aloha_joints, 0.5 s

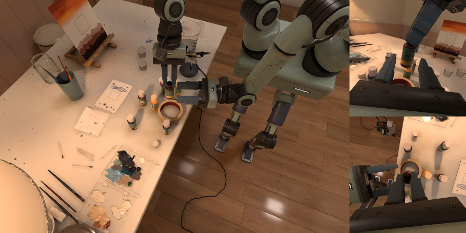R joints 41 -2 12 115 6 37 121, 305 -369 181, 32 12 -94, 35 -94 0, 17. L joints -57 67 -20 107 156 75 5, 295 -333 134, 35 -94 1, -94 -35 0, 49. Torso joints 274. Camera 708 -182 713, -47 -20 -86, -39 92 0
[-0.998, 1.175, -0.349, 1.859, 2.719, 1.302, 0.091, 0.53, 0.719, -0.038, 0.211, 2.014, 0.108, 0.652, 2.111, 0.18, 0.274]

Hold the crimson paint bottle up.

[-0.998, 1.246, -0.313, 1.660, 2.739, 1.168, 0.117, 0.53, 0.719, -0.039, 0.211, 2.014, 0.108, 0.652, 2.111, 0.13, 0.274]
